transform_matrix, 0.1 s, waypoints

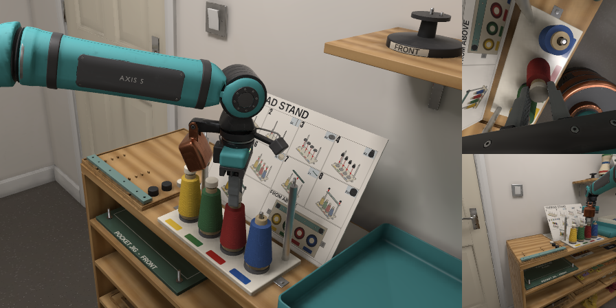R 475 -455 146, 0 -1 -100, -94 -34 1, 27. Camera -221 -841 648, 77 44 -46, 52 -86 4
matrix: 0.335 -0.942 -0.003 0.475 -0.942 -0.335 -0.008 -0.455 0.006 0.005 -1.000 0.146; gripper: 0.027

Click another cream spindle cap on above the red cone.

matrix: 0.345 -0.939 -0.003 0.476 -0.939 -0.345 -0.004 -0.454 0.003 0.004 -1.000 0.146; gripper: 0.017
